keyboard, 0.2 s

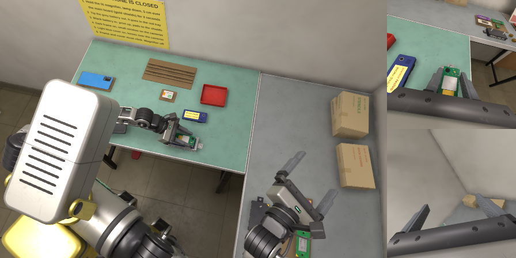R 292 586 136, 70 7 71, 65 35 -67, 110. L -17 980 378, 78 60 -18, -23 0 -97, 41. Base. Camera 1038, 1 92 40, 100 -1 0

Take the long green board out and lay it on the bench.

L> a4 r5 w3 x3
